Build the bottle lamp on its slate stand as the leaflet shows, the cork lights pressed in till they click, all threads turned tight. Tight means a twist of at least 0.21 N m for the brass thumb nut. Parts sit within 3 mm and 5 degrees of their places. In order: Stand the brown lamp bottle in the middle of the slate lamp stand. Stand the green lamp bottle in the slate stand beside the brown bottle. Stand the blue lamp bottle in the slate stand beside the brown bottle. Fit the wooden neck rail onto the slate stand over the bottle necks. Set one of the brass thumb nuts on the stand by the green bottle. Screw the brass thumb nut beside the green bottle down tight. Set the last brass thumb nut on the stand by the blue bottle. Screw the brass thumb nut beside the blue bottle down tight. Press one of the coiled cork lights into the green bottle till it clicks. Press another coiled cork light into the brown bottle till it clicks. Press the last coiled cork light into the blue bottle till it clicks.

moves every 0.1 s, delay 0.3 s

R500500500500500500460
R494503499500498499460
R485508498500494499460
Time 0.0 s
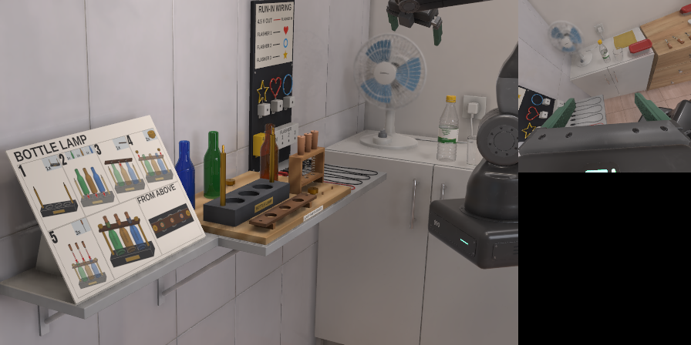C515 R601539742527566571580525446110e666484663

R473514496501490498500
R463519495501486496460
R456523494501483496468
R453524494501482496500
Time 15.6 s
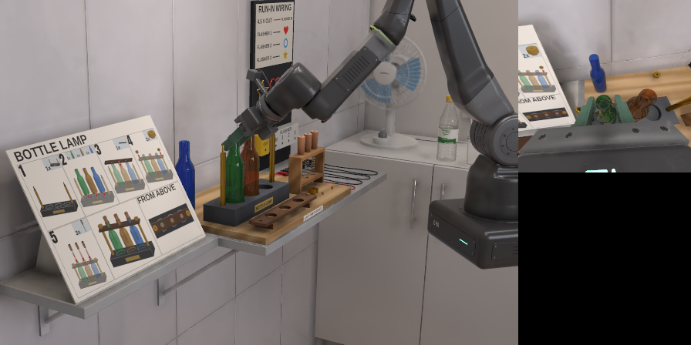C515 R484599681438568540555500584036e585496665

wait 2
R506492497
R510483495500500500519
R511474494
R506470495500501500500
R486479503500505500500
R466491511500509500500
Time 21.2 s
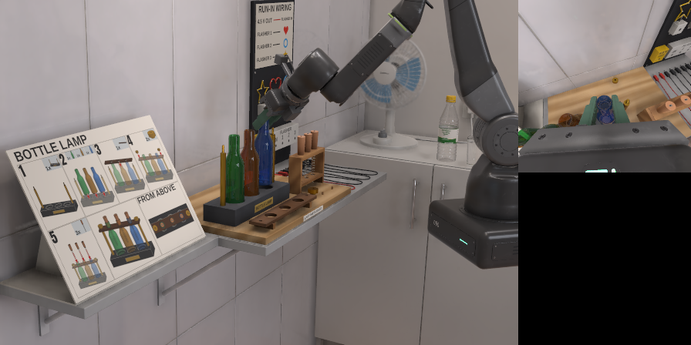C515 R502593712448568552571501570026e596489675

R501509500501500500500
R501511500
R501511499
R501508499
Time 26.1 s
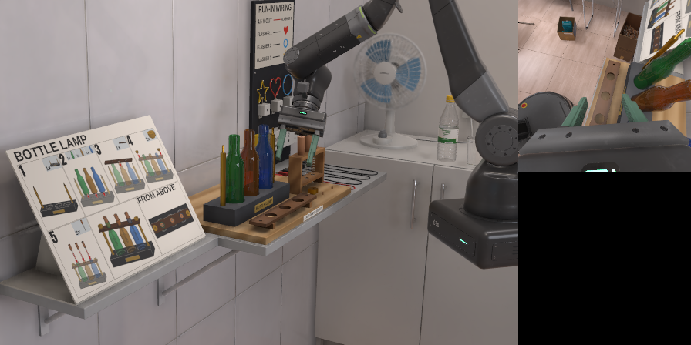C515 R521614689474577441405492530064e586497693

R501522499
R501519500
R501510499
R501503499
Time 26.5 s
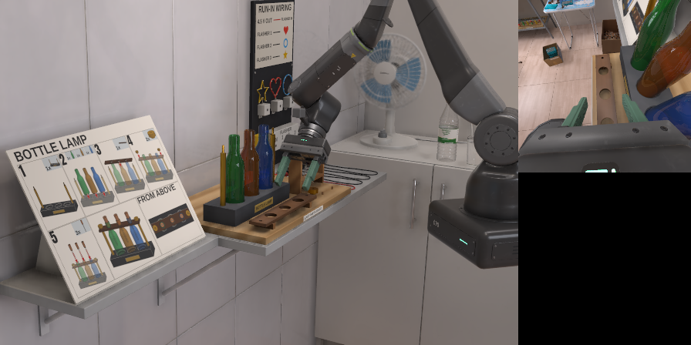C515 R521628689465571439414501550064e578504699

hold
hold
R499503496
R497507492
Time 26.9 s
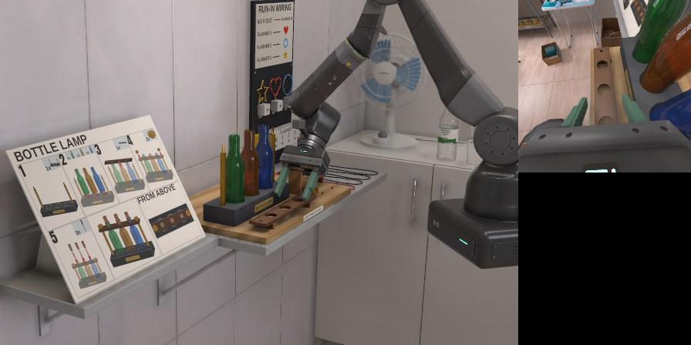C515 R521632689465571439413500550064e576506700

R495511489
R495512488
R496511489
R497508492
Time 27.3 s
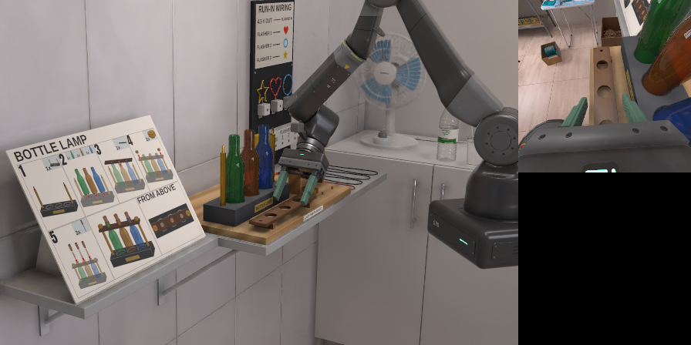C515 R519635686465571439413500550064e573508699

R499504495
R501500498501500500500
hold
R501499500500500500460
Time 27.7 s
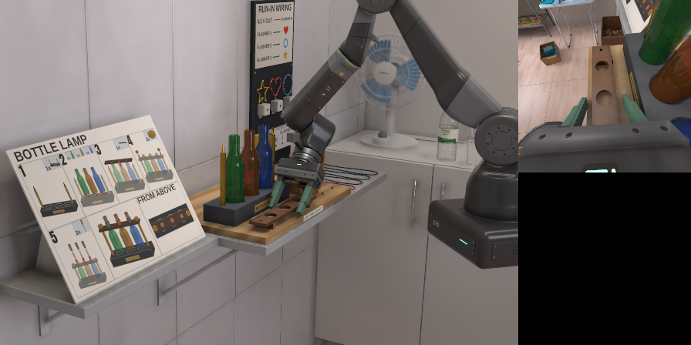C515 R517639683465571439413500550064e570510698

R501500500500500500460
R501499499500500501460
R501499499500500501460
R501499500500500500490
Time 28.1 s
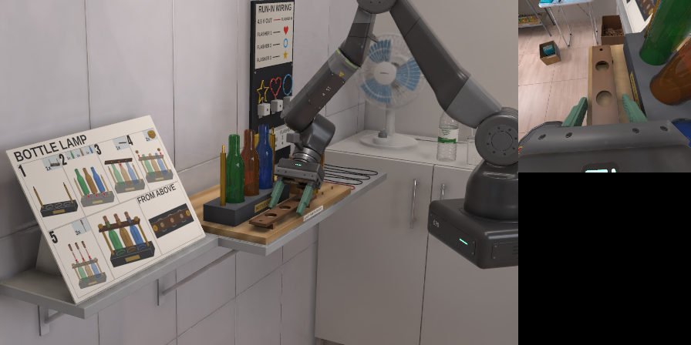C515 R517639683466572440413500550053e570510698

R501499500500500500490
R501499499500500500490
hold
hold
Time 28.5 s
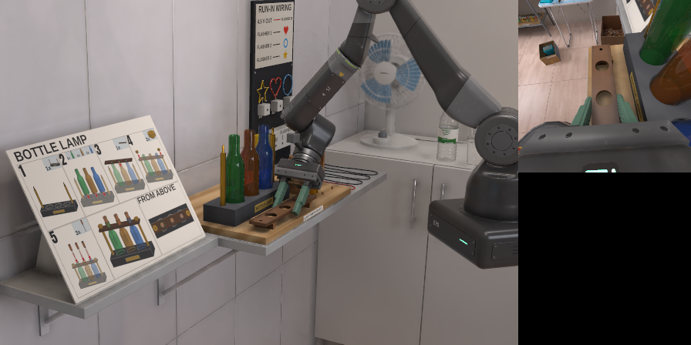C515 R517639683465572440413500550043e570510698

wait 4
R501490500
R501480499
R502471499
R502464499
R501457499
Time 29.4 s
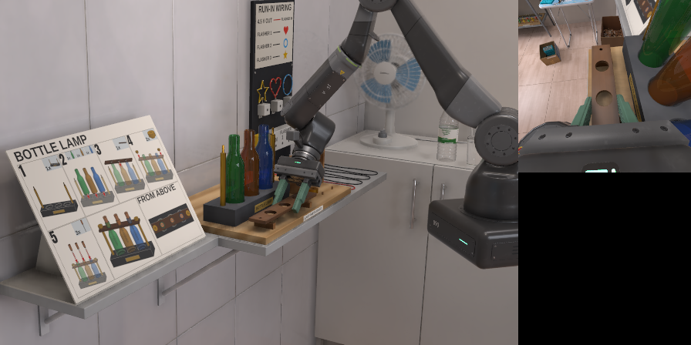C515 R517635683465572440413500550043e572507697

R501453499
R501451499
R501451499
R501451499
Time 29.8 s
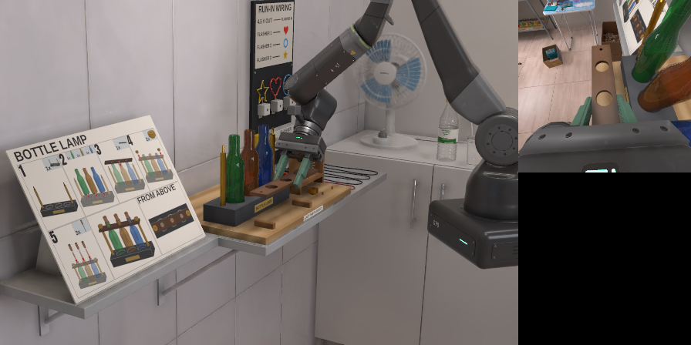C515 R517617683465572440413500550043e585497692

R499452500
R492455504
R482461509
R471475515
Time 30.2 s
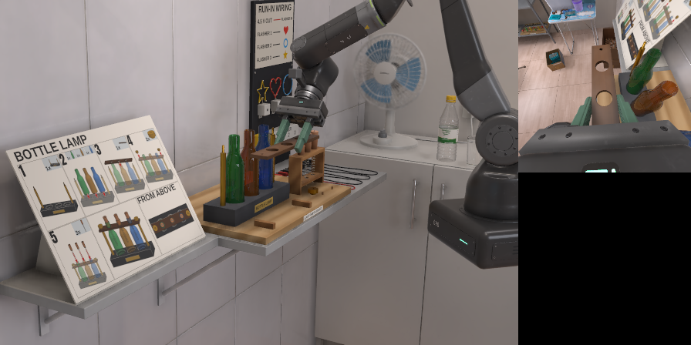C515 R517595683465572440413500550043e599489686

R463489520
R462502520
R468511517
R482516509
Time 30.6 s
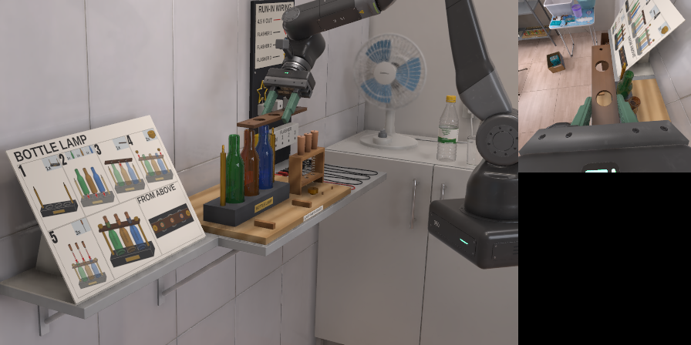C515 R505584690466572440413500550043e596491688

R494516503
R501509500
hold
hold
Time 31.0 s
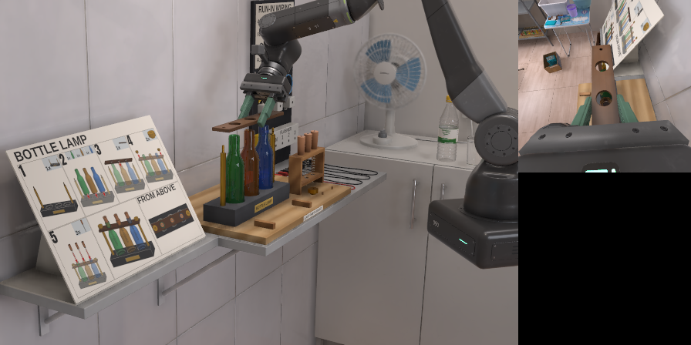C515 R496590695466572439413500550043e586497692

hold
R501503500
R500507500501500500500
R501510500
R501511499
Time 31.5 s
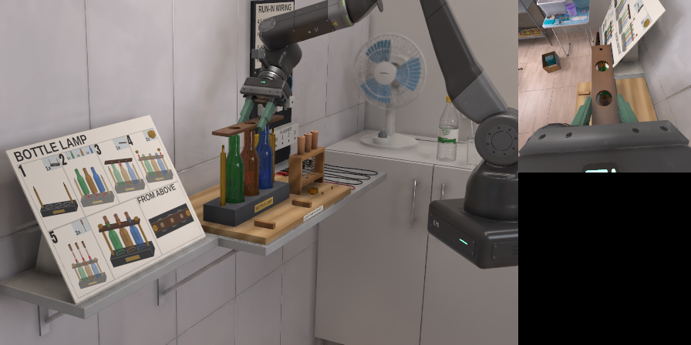C515 R496591695465572440413500550043e585497692

R501511499
R502511499
R502511499
R501510500
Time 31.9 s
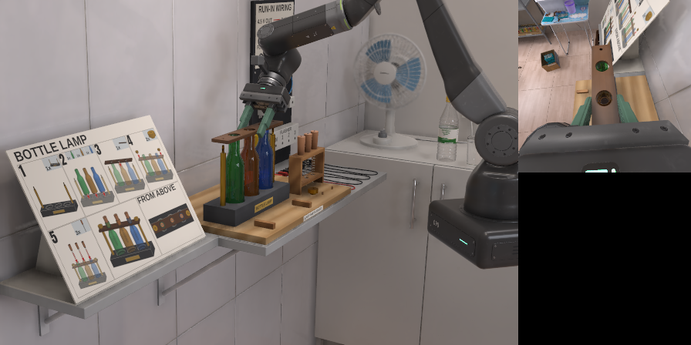C515 R495596695465572440413500550043e583499693

R501505500
R502501499
hold
hold
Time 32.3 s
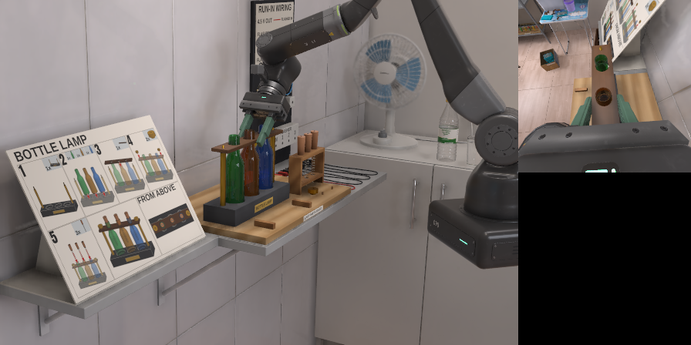C515 R496601695466572440413500550043e581500694

R501499500500500500513
hold
hold
hold
hold
